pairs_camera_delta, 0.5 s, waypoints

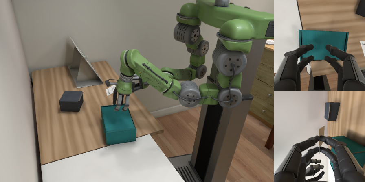R -71 -35 1243, -96 23 -15, 12 84 53, 0, tips 18 -5 146, 18 6 145, -18 6 146, -18 -6 147. L -87 70 1080, -24 82 51, -25 -56 79, 32, tips 18 24 147, 18 -24 147, -18 -24 146, -18 24 147. Base. Camera 773, 2 -87 -50

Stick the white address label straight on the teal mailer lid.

R: position x=+0 y=-1 z=+1 thumb thumb_x=+0 thumb_y=+8 thumb_z=-4 index index_x=+1 index_y=-11 index_z=-5 middle middle_x=+1 middle_y=-12 middle_z=-6 ring ring_x=+1 ring_y=+14 ring_z=-7 | L: position x=+0 y=-1 z=+0 rotation rx=+0.0 ry=+0.0 rz=+0.1 grip=+1 index index_x=+0 index_y=+0 index_z=+1 middle middle_x=+0 middle_y=-1 middle_z=+0 ring ring_x=+0 ring_y=+0 ring_z=+0 | base forward=+14 left=+57 turn_left=-0.1
